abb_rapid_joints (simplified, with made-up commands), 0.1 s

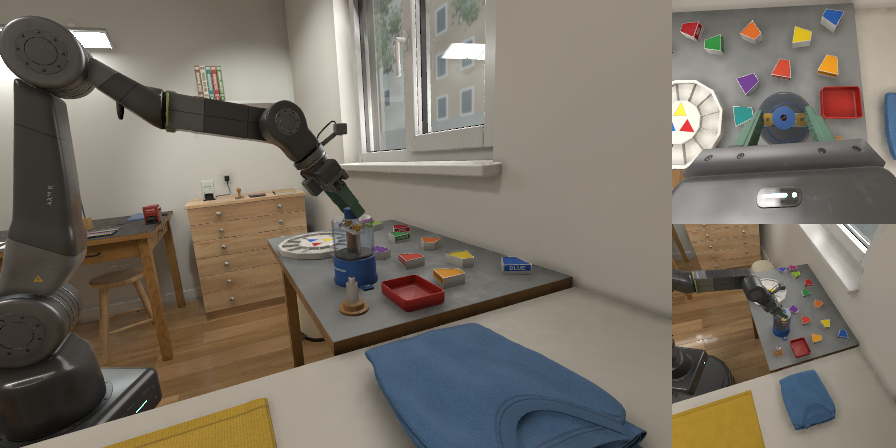R joints -30 22 78 0 44 0, 607 237 164, 51 29 -81, 50 -87 0, 60. Torso joints 245. Camera 652 -452 280, -11 97 -21, 99 10 -8
MoveAbsJ [-29.6,22.3,78.3,0.2,43.6,-0.2], v10, fine, tool0;
g_MoveTo 60.0;
Set_torso [245.0];

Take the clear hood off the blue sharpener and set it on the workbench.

MoveAbsJ [-29.6,22.4,78.6,0.2,43.2,-0.2], v30, fine, tool0;
